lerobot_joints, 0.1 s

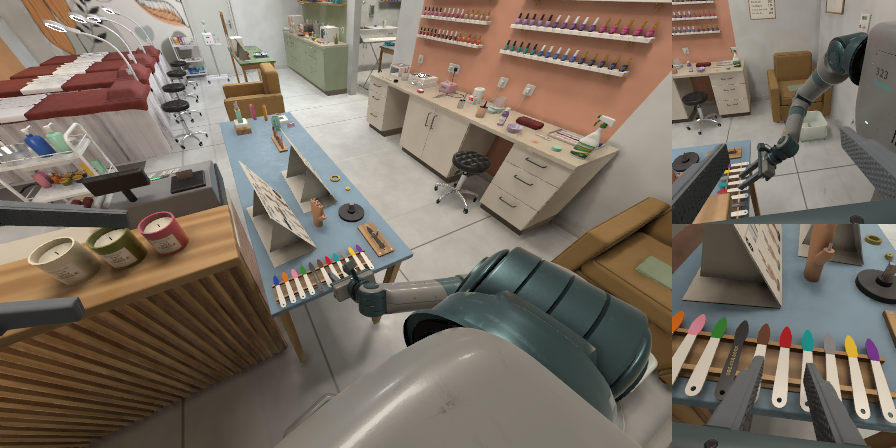R joints -5 50 -45 130 -21 -72 -102, 465 -321 71, 76 -16 -63, -21 -98 0, 46. L joints 55 35 -18 125 -55 82 -15, 399 76 575, -31 -88 -35, -95 29 10, 128. Torso joints 855. Base. Camera 118 -49 781, 55 -42 -72, -60 -80 0
{"right_j1.pos": -4.5, "right_j2.pos": 49.8, "right_j3.pos": -44.6, "right_j4.pos": 130.1, "right_j5.pos": -20.8, "right_j6.pos": -72.3, "right_j7.pos": -101.8, "right_grip.pos": 36, "left_j1.pos": 55.1, "left_j2.pos": 34.8, "left_j3.pos": -18.4, "left_j4.pos": 124.7, "left_j5.pos": -54.6, "left_j6.pos": 82.5, "left_j7.pos": -14.9, "left_grip.pos": 100, "t1.pos": 854.5, "forward.pos": 0.0, "left.pos": 0.0, "turn_left.pos": 0.0}

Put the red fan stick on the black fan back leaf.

{"right_j1.pos": -4.9, "right_j2.pos": 49.4, "right_j3.pos": -44.9, "right_j4.pos": 128.1, "right_j5.pos": -21.8, "right_j6.pos": -70.6, "right_j7.pos": -101.0, "right_grip.pos": 15, "left_j1.pos": 55.1, "left_j2.pos": 34.8, "left_j3.pos": -18.4, "left_j4.pos": 124.7, "left_j5.pos": -54.6, "left_j6.pos": 82.5, "left_j7.pos": -14.9, "left_grip.pos": 100, "t1.pos": 854.5, "forward.pos": 0.0, "left.pos": 0.0, "turn_left.pos": 0.0}
